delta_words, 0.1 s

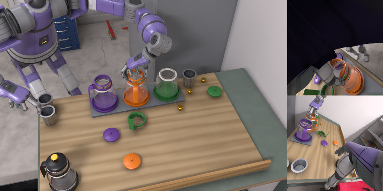R -446 877 735, 0 100 1, 98 0 -21, 96, tips 15 -10 124, 23 103 125, 7 104 126, -10 40 66. L -38 956 987, 0 100 -2, 100 0 0, 68, tips 19 -6 125, 23 -90 125, 5 -89 125, -10 -42 56. Base. Camera 1125, 0 74 67, 100 0 0

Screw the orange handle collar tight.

R right 2 near 1t500500500i500500500m500499500r500500499 L right 1 down 14 tipaway 1 cw 15 close 15t501444482i498533496m501529493r500500501 B500500500
